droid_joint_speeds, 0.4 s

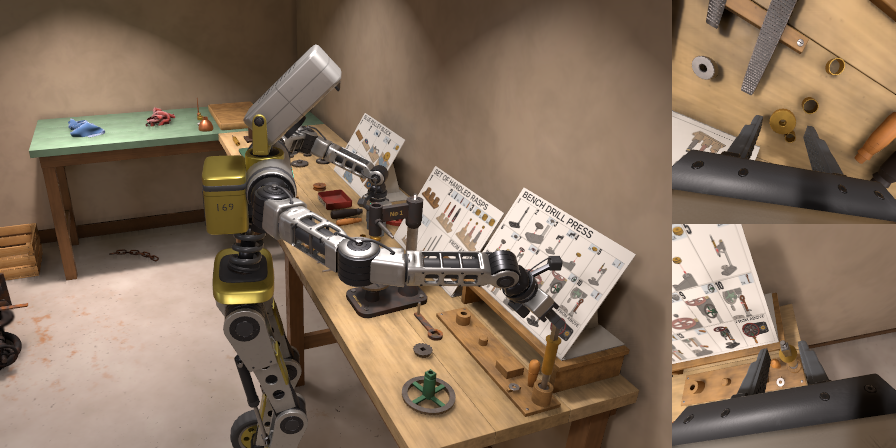R joints 83 60 -81 51 -75 50 -29, 639 -508 256, 69 15 -71, 21 -98 1, 40. L joints 65 64 -87 89 -101 70 -126, 432 377 42, -1 0 -100, -45 89 0, 58. Torso joints 463. Base. Camera 14 -1520 1005, 13 89 -44, 99 -14 1

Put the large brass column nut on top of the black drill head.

[0.00, 0.00, 0.00, 0.00, 0.00, 0.00, 0.00, 0.64, -0.04, -0.05, -0.01, -0.09, -0.01, -0.05, -0.03, 0.47, 0.000, 0.000, 0.000, 0.000]
